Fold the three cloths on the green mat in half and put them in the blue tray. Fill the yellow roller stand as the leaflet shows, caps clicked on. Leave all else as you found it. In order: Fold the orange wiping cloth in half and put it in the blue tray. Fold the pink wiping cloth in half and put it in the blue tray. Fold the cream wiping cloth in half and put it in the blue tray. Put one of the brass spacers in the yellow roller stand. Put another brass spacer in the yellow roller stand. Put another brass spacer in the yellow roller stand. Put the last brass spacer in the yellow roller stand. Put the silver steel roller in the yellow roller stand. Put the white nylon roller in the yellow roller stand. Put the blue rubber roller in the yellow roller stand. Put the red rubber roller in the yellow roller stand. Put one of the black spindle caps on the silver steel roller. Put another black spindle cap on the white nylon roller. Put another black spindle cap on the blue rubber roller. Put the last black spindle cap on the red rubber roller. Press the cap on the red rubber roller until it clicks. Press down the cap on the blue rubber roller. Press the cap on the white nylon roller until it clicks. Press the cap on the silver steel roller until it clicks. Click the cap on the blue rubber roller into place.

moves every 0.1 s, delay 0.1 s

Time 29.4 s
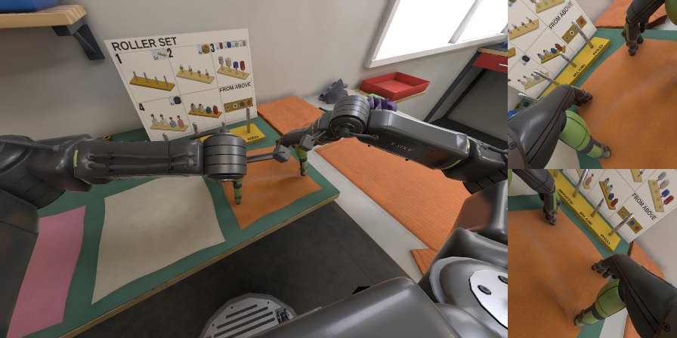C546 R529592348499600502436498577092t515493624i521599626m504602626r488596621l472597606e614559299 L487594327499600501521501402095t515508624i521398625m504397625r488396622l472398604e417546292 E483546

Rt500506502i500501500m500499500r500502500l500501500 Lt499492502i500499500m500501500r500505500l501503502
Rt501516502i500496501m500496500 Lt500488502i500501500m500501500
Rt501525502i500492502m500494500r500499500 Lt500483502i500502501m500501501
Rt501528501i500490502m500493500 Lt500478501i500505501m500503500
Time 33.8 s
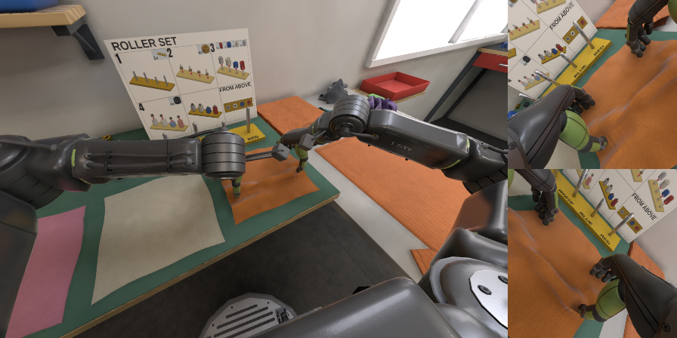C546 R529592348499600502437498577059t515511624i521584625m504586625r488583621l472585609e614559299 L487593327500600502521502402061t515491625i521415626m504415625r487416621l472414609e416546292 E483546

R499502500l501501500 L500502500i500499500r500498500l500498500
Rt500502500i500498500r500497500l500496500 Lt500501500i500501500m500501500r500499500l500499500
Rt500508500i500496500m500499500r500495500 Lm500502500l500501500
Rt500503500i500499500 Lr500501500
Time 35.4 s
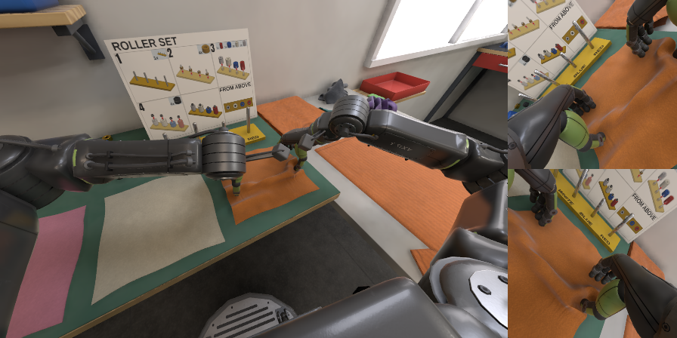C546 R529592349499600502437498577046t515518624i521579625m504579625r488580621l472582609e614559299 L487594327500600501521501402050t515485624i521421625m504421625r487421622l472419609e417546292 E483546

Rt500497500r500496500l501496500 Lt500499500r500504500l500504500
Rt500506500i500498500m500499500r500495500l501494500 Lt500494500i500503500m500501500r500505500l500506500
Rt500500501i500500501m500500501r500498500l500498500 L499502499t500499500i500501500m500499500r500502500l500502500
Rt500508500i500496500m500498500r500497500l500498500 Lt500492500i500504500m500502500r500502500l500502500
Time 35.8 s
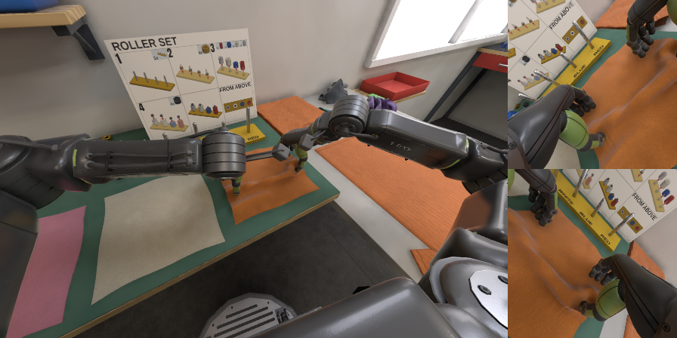C546 R529592348499600501437499577047t515516624i521578625m504579625r488576622l473577609e614559299 L487594327500600501521501402048t515484624i521422625m504421625r487424622l472423609e416546292 E483546

Rt501515498i500492499m500495499l500498500 Lt500499500i500501500m500499500r500499500l500498500
Rt501521496i500489498m500493499r500497500l500497500 Lt500493499i500503500m500502500r500503500l500502500
Rt502520496i500491499m500494499r500497500l500496500 Lt500498500i500501500m500503500r500499500l500499500
Rt501509499m500495500r500495500l500495500 Lt501491499i500504499m500502500r500503500l500503500
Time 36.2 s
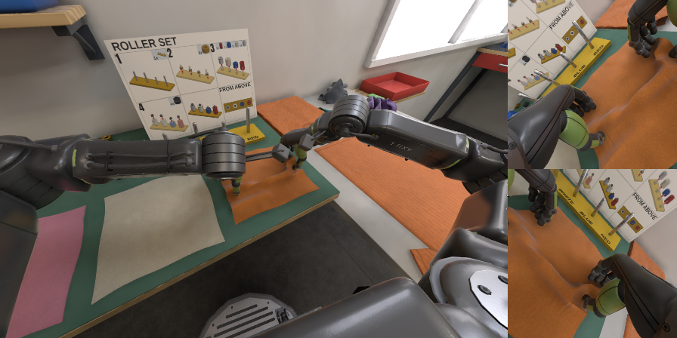C546 R529593348499600502436498577021t516534621i521568624m504573624r488572622l472574609e614559299 L487594327500600501521501402045t515484624i521425625m504423625r487426622l472423609e416546292 E483546

Rt500499501m500496500r500494500l500494500 Lt501483498i500508499m500503500r500503500l500503500
Rt499495502r500494500l500495500 Lt500495500i500501500m500501500r500504500l500504500
Rt499495501i500501500m500497500r500497500 Lt500492499i500504500m500503500r500504500l500504500
R500502499t499493501i500504501m500499500r500502500l500502500 Lt500505501i500497501r500498500l500498500
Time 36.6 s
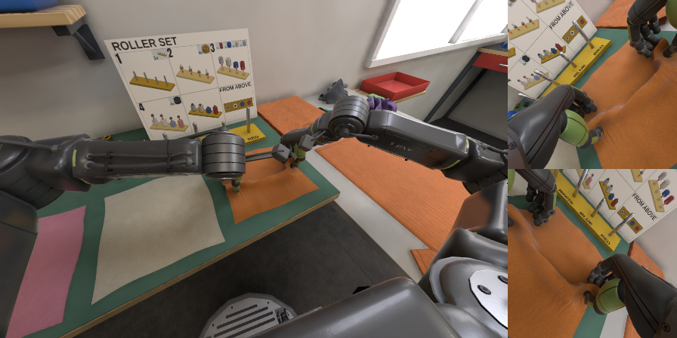C546 R529593348499600502436498577020t516533622i521566624m504571625r488566622l472568609e614559299 L487594327500600501521501402033t515475624i521429625m504425625r487429622l472427609e416546292 E483546

Rt499489502i500506501m500502501r500507500l500507500 Lt500506501
Rt499489502i500506501m500503501r500507500l500507500 Lt500507501
Rt500488502i500506501l500505500 Lt499507501
Rt500488502
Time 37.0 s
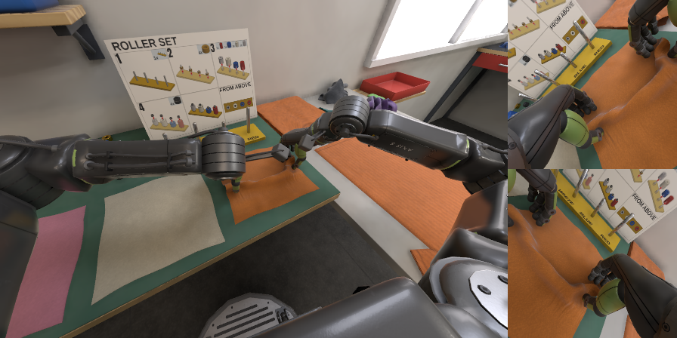C546 R529592348499600502436498577030t515527623i521572625m504572625r488573622l472575609e614559299 L487594328500600502521502402035t515477624i521427626m504427625r487426622l472424609e416546292 E483546

Rt500488501i500503500m500503500 Lt499507501
R500503499t500488501 Lt499507501
Rt499490501i500498500m500499500r500498500l500498500 L500503498t500499500i500502500r500506500l500506500
Rt500500501m500499500r500495500l500494500 Lt500494499i500504499m500501500
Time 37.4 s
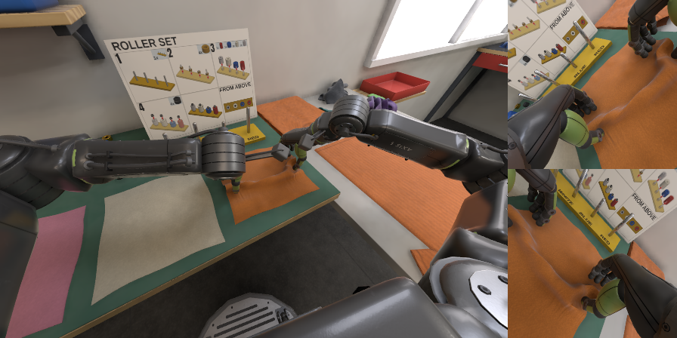C546 R529592349499600502437498577036t515523624i521574625m504574625r488573622l472576609e614559299 L487594328500600502521502402036t515478624i521428626m504427625r487428622l472426609e416546292 E483546

Rt500510498i500494499m500497499l500495500 Lt500498500i500502500m500500501
Rt501518496i500491498m500495499 Lt500501500i500499500m500501500r500497500l500497500
Rt501516496r500498500l500499500 Li500499500m500501500
Rt501508499i500497500r500498500l500498500 Lt500503501
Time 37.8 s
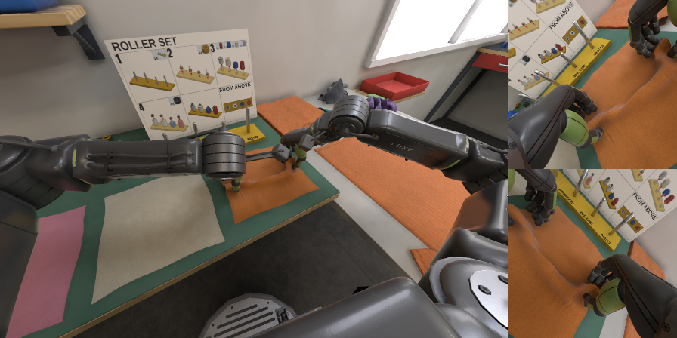C546 R529593348499600502436498577015t516537621i521566624m504570624r488568622l472571609e614559299 L487594327500600501521501402033t515476624i521429625m504428625r487429622l472427609e416546292 E483546

Rt500498501m500498500r500497500l500496500
Rt500495502i500501501r500497500
Rt499495502r500497500l500497500 Lt500503500
Rt499495502i500502501m500499501
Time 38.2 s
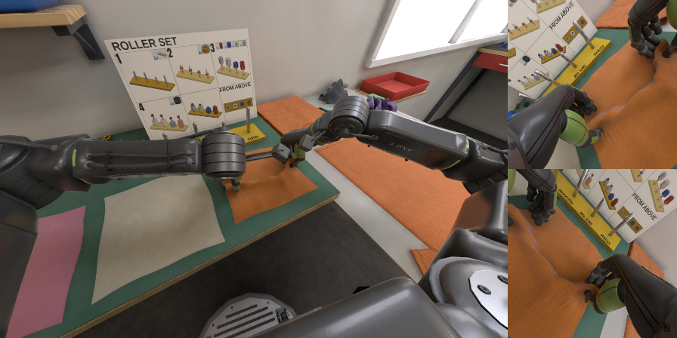C546 R529593348499600502436498577016t516535623i521565625m504568625r488564622l472566609e614559299 L487594327500600501521501402033t515477624i521429625m504428625r487428622l472426609e416546292 E483546

Rm500499501r500498500
Rl500499500 Lt500499500i500503500m500503500r500504500l501504500
Rt500496501m500499500r499500500 Lt501489498i500505499r500505500l501505500
Rt500494501r500503500l500502500 Lt503473492i500513497m500507498r500505500l500505500
Rt500493501r500504500l501504500 Lt505459482i499520493m500510496r500503500l500503500
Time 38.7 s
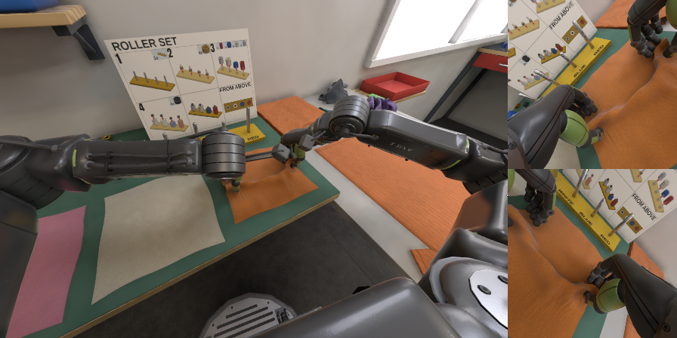C546 R529592349499600502436498577018t516534623i521566625m504568625r487564622l472566609e614559299 L487594327500600501521501402017t516466622i521436624m504432625r487433622l473431609e416546292 E483546

Rt499492501r500504500 Lt503472487i499515495m500510497r500504500l500504500
R500503499t499492501i500502500 Lt501491497i500508498m500505500r500505500l500505500
Rt500497501i500501500r500495500l500496500 Lt500498501i500507499r500505500l500505500
Rt500505499i500497499m500498499 Lt500501502i500506499m500500501r500504500l500504500
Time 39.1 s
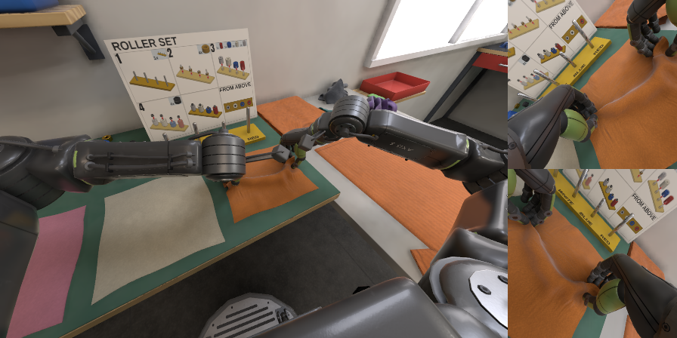C546 R529592349499600502436498577021t515531623i521566625m504568625r487566622l473568609e614559299 L487594327500600502521502402000t517451618i521439624m504441623r487438622l472436609e416546292 E483546

Rt501513497i500492498m500496499 Lt499505503i500505499m500500501r500504500l500504500
Rt502519493i500489497m500495498 Lt499507504i500503500
Rt502517494i500493498l500499500 Lt499507503i500502500m500499501r500503500l500502500
Rt501506499i500497500m500498500r500499500l500498500 Lt499506502i500500501l500502500
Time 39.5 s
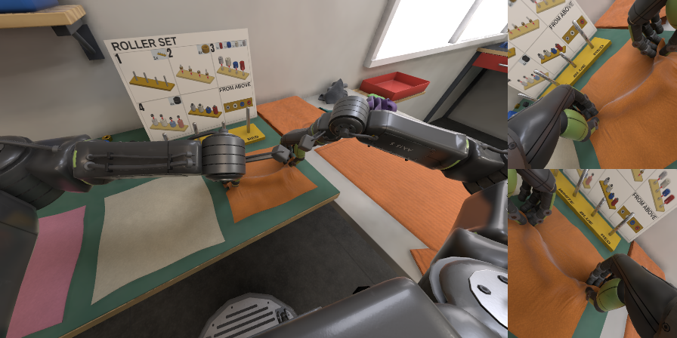C546 R529593348499600502436498577002t516544620i521558623m504563623r488562622l473565609e614559299 L487594327500600502521502402002t516458622i521442624m504441624r487442622l472440609e416546292 E483546

Rt500502500i500498500 Lm500499501r500502500
Rt500506498i500496499m500498500r500498500l500498500 Lt500504501r500499500l500500499
Rt501507498i500495499m500497500r500497500l500498500 Lt500504502i500499501r500497500l500498500
Rt501511496i500493498m500496499 Lt500505502i500498501m500499501r500496500l500496500
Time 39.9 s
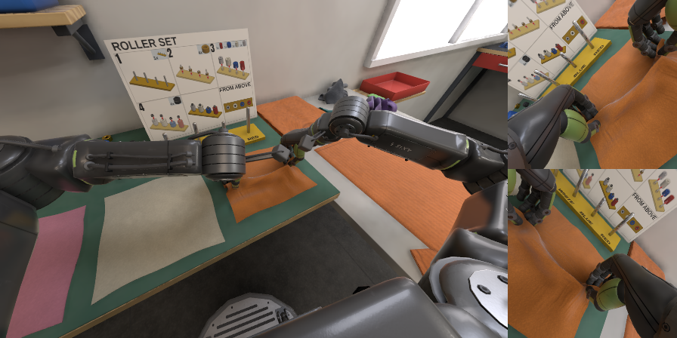C546 R529593348499600502436498577002t516544621i521558624m504563624r487560622l472562609e614559299 L487594327500600502521502402007t515463623i521442625m504440624r487442622l472441609e416546292 E483546

Rt501514494i499491497m500495499l500498500 Lt500502502i500500501m500501501r500499500l500498500
Rt503522489i499486495m500492498r500498500l500498500 Lt500497499i500502499m500501500r500505500l500504500
Rt503524487i499485494m500492497 Lt501489497i500506498m500503499l500506500
Rt504530482i499480492m501490496l500499500 Lt502481493i500510497m500506498r500505500
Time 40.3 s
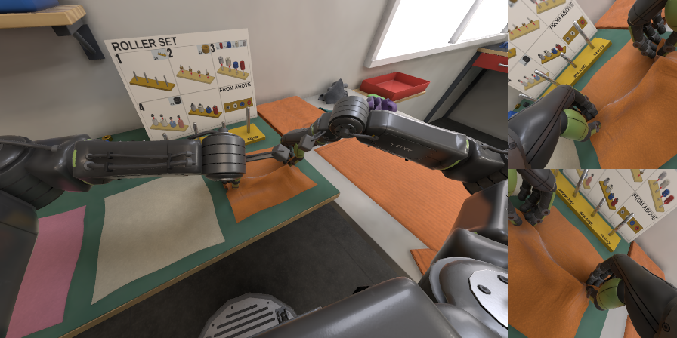C546 R529593348499600502436498577000t516544621i520559624m504560624r487558622l472560609e614559299 L487594327500600502521502402003t515460623i521444624m504441625r487445622l472442609e416546292 E483546

Rm501490496r500498500l500498500 Lt502481492i500510497m500506498
R500503500t505531481i501478491 Lt503475487i499515494m500507497l500501500
R500503500t507532480i504477490m501490496r500498500 L500503500t505465478i498521490m501509496r500501500l500502500
Rl500499500 Lt506464478i498522489
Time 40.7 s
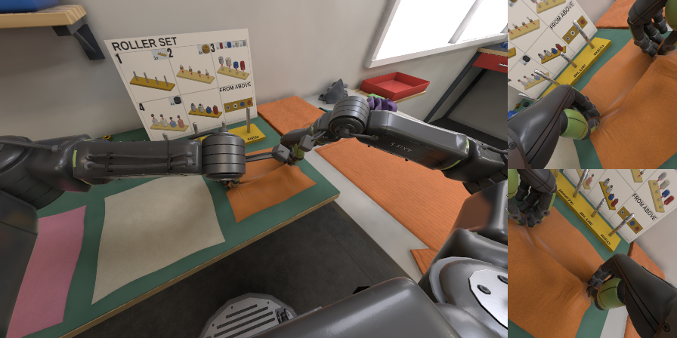C546 R529593348499600502436498577000t514545621i516559625m504559624r488556622l472558609e614559299 L487594328500600502521502402000t515456622i521445625m504445623r487447622l472445609e416546292 E483546

Ri503476490m500489496l500499500 Lt506465478r500501500
Rr500499500 Li497522489m500509496r500501500
Rt506533480l500499500 Lt505465478i497523489m500510496r500502500l500501500
Rt505534479i499476489m501489495r500499500l500499500
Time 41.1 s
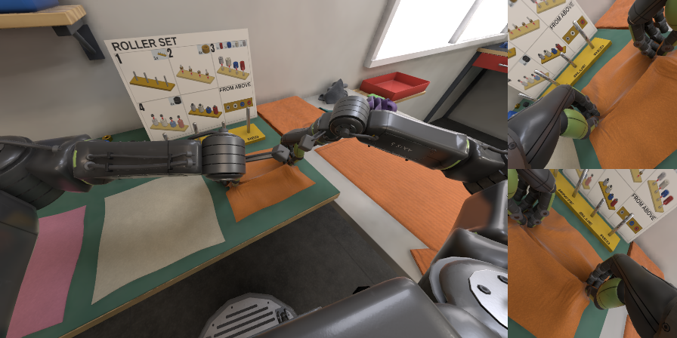C546 R529592349499600502437498577000t517544621i522559625m504558624r488555622l472557609e614559299 L487594327500600502521502402000t515455622i521445625m505445624r487448622l472446609e416546292 E483546

Ri498475489r500499500l500498500
Rm501489495 Li498524488m500510495
Rr500499500 Lt506465477
Rm500489495r500499500
Rt505535478i500474488 Ll500501500
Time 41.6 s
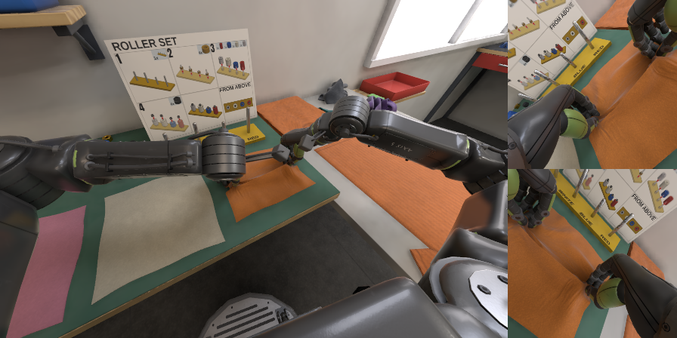C546 R529592348499600502436498577000t516545622i520559625m504557624r488553622l472555609e614559299 L487594328500600502521502402000t515455622i522445625m504446624r487449622l472447609e416546292 E483546

Rr500499500
hold
Rm501489495
Rl500499500
R500503500 L499502499
R500501500 L499500500
R500498500 L499497500
R500494500 L499493499
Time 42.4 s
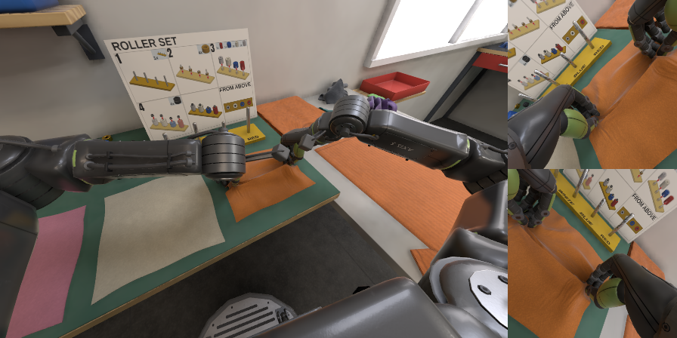C546 R529592348499600501436498577000t516545622i520560626m504557624r488553622l472554609e614559299 L487593327500600501521502402000t515455622i522444625m504446624r487449622l472448609e416545292 E483546

R499491500m501489495r500499500 L499491499
R499489500 L499490499
R500488500i500473488 L499489500
R500488500 L499488499
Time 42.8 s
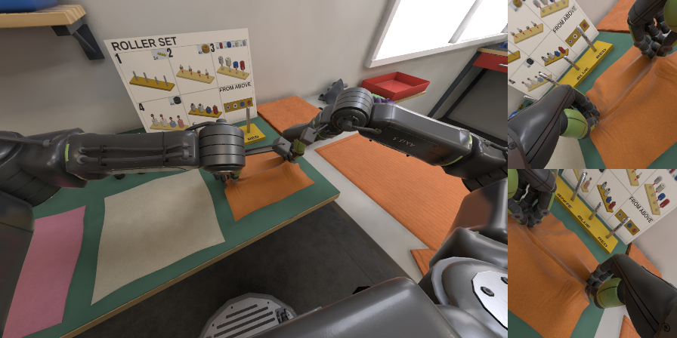C546 R529587348499600502436498577000t517545622i520560626m504557624r488552622l472554609e613558300 L487588327500600502521502402000t515455622i522444625m504446624r487449622l472448609e416543291 E483546

R500487500 L499488499
R500486500 L499486499
R500485500m500489495 L499485499
R500484500 L499484499
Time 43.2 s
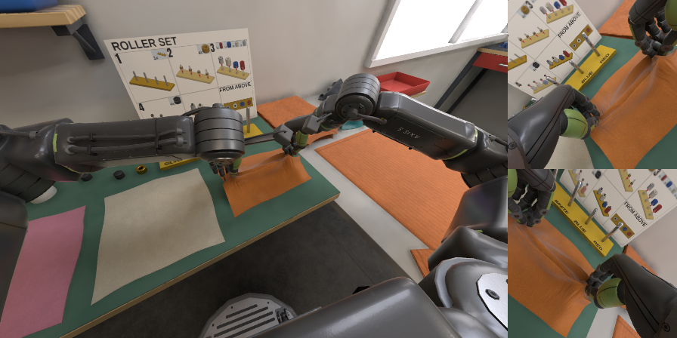C546 R529581348499600501436498577000t517545622i520560626m504556624r488552622l472554609e612557301 L487582327500600502521502402000t515455622i522444625m504446624r487449622l472448609e417540291 E483546

R499483500 L499483499
R500483499t505536477 L499483499e499483496
R500481500 L499482499e500476494
R500480500i500472487 L499480499e499476493
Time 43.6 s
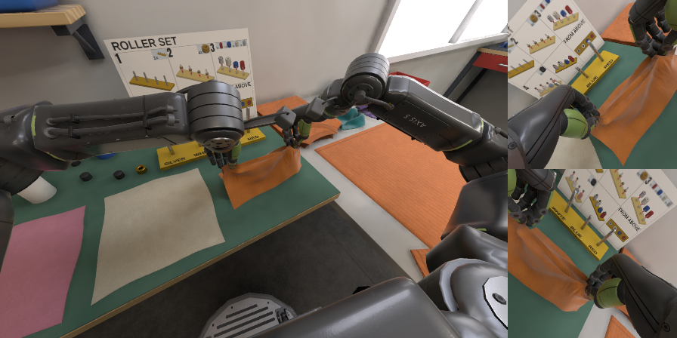C546 R529573349499600501436498577000t517545622i519560626m503556625r488552622l472554609e611554303 L487574327500600502521502402000t515455622i522444625m504445624r487449622l472448609e417533289 E483546

R500479500 L499479499
R500478500 L498478499
R500477500 L499477499e501485495
R500477499 L499476499e501478491
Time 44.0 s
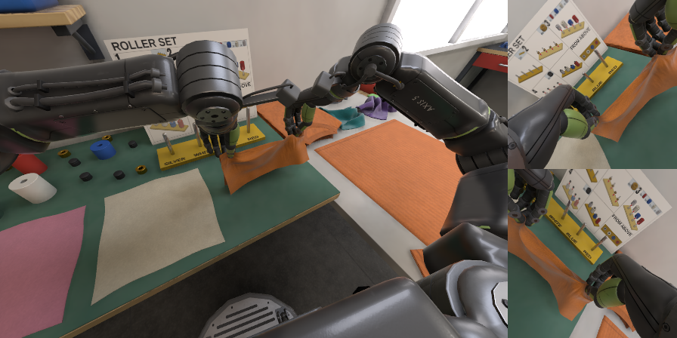C546 R529563349499600501436498577000t517545622i520560626m503557625r488552622l472554609e608551305 L486564327500600501521502402000t515455622i522444625m504445624r487449622l472448609e417526287 E483546

R500479499 L499479498e501479491
R500484500 L498484498e501486494
R500491500 L498490499
hold
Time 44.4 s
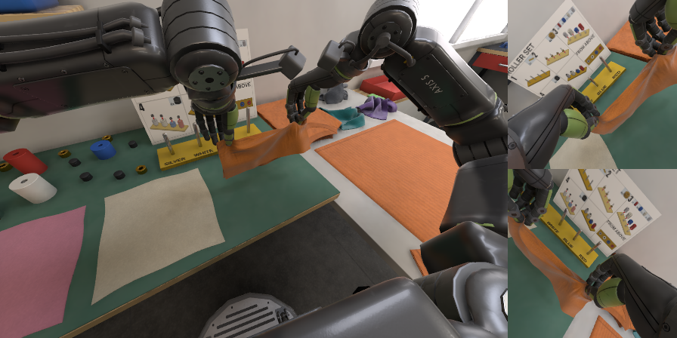C546 R529556349499600501436498577000t517545622i520560626m503557625r488552622l472554609e606549307 L486557327500600501521501402000t515454622i522444625m504446624r487449622l472448609e418519284 E483546

R500500499
hold
hold
hold
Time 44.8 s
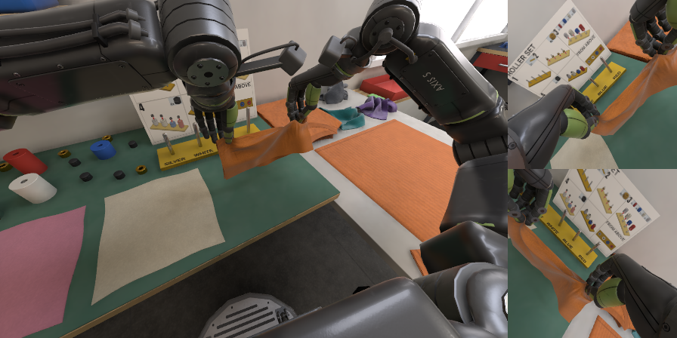C546 R529555348499600501436498577000t517545622i520560626m503557625r488552622l472554609e606549308 L486557327500600501521501402000t516454622i522444625m504445624r487449622l472448609e418519284 E483546

hold
hold
hold
hold
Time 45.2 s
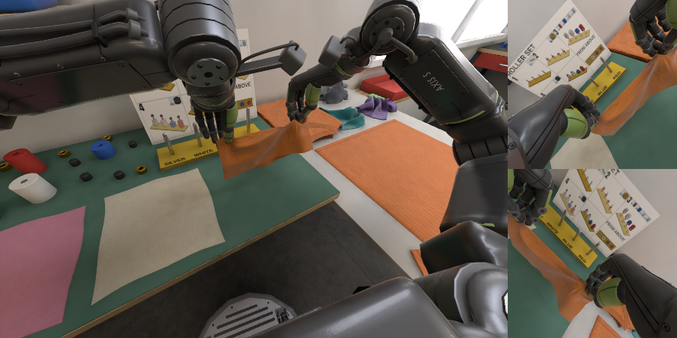C546 R529555348499600501436498577000t517545622i520560626m503557625r488552622l472554609e606549308 L486557327500600501521501402000t516454622i522444625m504445624r487449622l472448609e418519284 E483546

hold
hold
R500501500 L499500499
R500498500e500495500 L499497499e500497500
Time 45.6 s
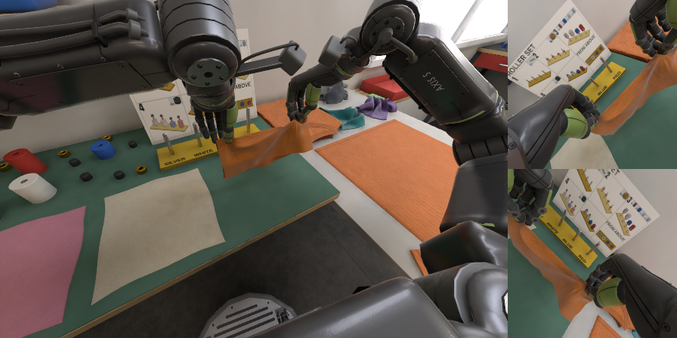C546 R529555349499600501436498577000t517545622i520560626m503557625r488552622l472554609e606549308 L486556327500600501521501402000t516454622i522444625m504445624r487449622l472448609e418519284 E483546

R499493499e500490500 L499493499e500492500
R500487499e500485500 L499487499e500486500
R500482499e500481500 L499482499e500482500
R500478500e499479501 L499478499e500479500
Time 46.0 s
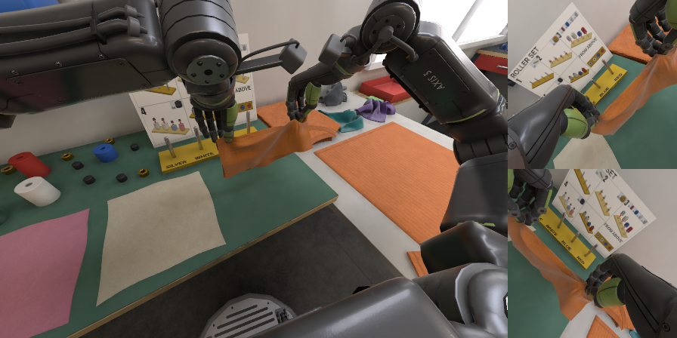C546 R529555349499600501436498577000t517545622i520560626m503557625r488552622l472554609e606548308 L486556327500600501521502402000t516454622i522444625m504445624r487449622l472448609e418519284 E483546

R500476500e498477501 L499476499e500477499
R499479499e499478501 L499478499e500479499
R500481499e500480500 L499481499e500481500
R500482499e500481500 L499482499e500481500
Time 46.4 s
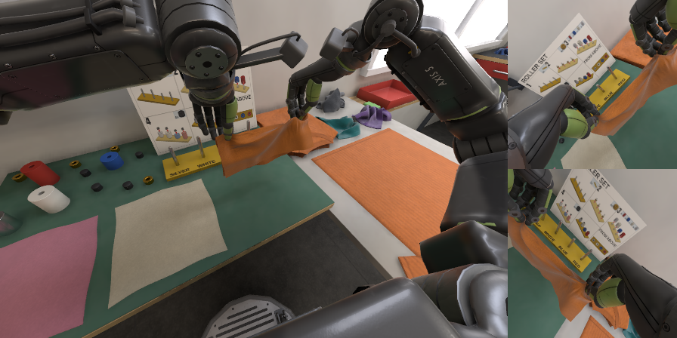C546 R529553348499600501436498577000t517545622i520560626m503557625r488552622l472554609e605547308 L486554327500600502521502402000t516454622i522444625m504445624r487449622l472448609e418518284 E483546

R500483500e500481500 L499483499e500481500
R500484500e500482500 L499484499e500482501
R500482499e500480500 L499482499e500481501
R500480499e500479500 L499480498e500480500
